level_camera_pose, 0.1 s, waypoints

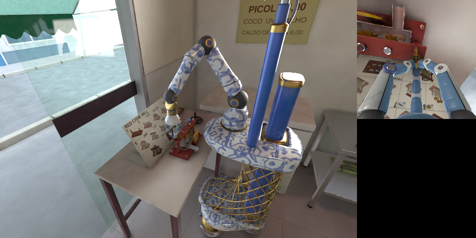R -52 614 811, 2 100 -2, -74 0 -67, 2, tips 0 -11 146, 9 4 146, -6 3 146. Base. Camera 772, -2 53 85, 100 4 0
R487654453502600498426500433002t500500500i500500500m500500500 B500500500

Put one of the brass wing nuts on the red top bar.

R487654453503600499426502433002i501501500m499501500
